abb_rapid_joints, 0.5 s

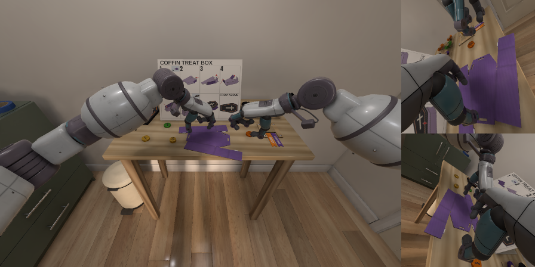R joints 87 59 -45 116 89 -59 -23, 697 -174 80, 18 15 -97, 37 90 21, 27, tips 24 25 133, 25 91 135, 8 54 93. L joints 101 34 -61 102 72 -70 -15, 771 0 43, 17 6 -98, -31 95 1, 46, tips 20 -13 152, 22 -103 153, 8 -54 93. Torso joints 305. Base. Head 0 40. Camera 256 0 444, 77 0 -64, 0 -100 0
T_ROB_R: MoveAbsJ [87.4,59.2,-45.4,116.0,89.4,-59.5,-23.0], vmax, fine, tool0;
T_ROB_R: g_MoveTo 27.0;
T_ROB_R: Set_thumb [24.1,25.3,133.0];
T_ROB_R: Set_index [24.8,91.1,134.8];
T_ROB_R: Set_middle [8.4,54.3,93.4];
T_ROB_L: MoveAbsJ [101.4,34.3,-61.5,102.4,71.8,-70.0,-14.9], vmax, fine, tool0;
T_ROB_L: g_MoveTo 45.8;
T_ROB_L: Set_thumb [20.0,-12.7,152.3];
T_ROB_L: Set_index [21.6,-103.2,153.3];
T_ROB_L: Set_middle [8.4,-54.5,93.4];
Set_torso [305.1];
Set_base [0.0,0.0,0.0];
Set_head [-0.3,40.1];

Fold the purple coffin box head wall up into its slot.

T_ROB_R: MoveAbsJ [90.0,56.3,-46.4,114.1,96.4,-67.6,-25.9], vmax, fine, tool0;
T_ROB_R: g_MoveTo 27.6;
T_ROB_R: Set_thumb [24.5,24.9,133.0];
T_ROB_R: Set_index [24.7,91.4,134.9];
T_ROB_R: Set_middle [8.4,54.7,93.2];
T_ROB_L: g_MoveTo 46.0;
T_ROB_L: Set_thumb [19.8,-12.7,152.1];
T_ROB_L: Set_index [21.7,-103.0,153.0];
T_ROB_L: Set_middle [8.7,-54.2,92.7];
Set_base [0.0,0.1,0.0];
Set_head [-0.4,40.0];
